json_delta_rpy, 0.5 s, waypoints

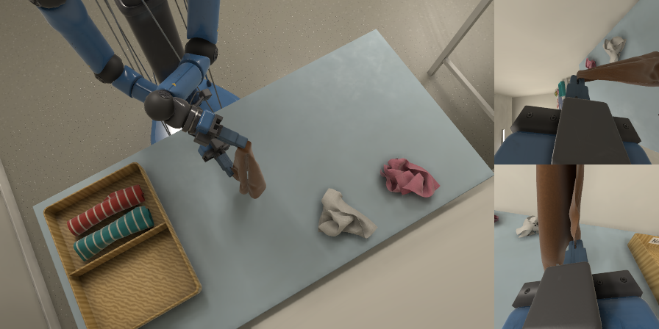R 571 -22 160, 98 10 -16, 14 -95 29, 2. L 591 20 408, 69 62 -37, -28 -25 -93, 2. Base. Camera 932 -107 1318, -29 12 -95, 49 87 -4

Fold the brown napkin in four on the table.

{"right": {"position": {"x": -11.6, "y": -5.7, "z": 9.7}, "rotation": {"roll": -8.7, "pitch": 2.5, "yaw": 2.7}, "grip": 0.00}, "left": {"position": {"x": -12.1, "y": 21.2, "z": -8.2}, "rotation": {"roll": -0.9, "pitch": 1.9, "yaw": -7.1}, "grip": 0.00}}
